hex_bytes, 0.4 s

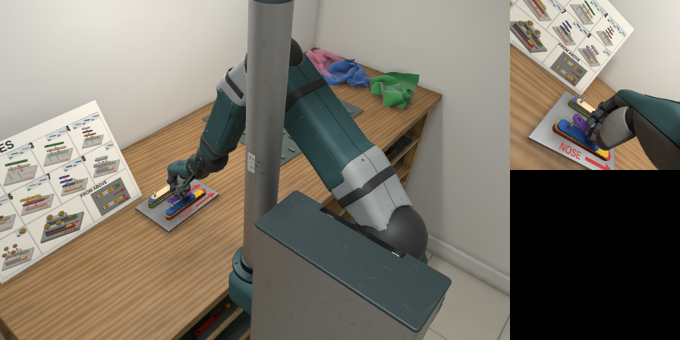R -179 852 916, -6 100 4, -66 -7 75, 0, tips 15 42 122, 23 59 125, 6 53 121. Base. Camera 924, 2 64 77, 100 -3 0

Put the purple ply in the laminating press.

8067EA7FF800800800FFF800800800800800800800800800800800800
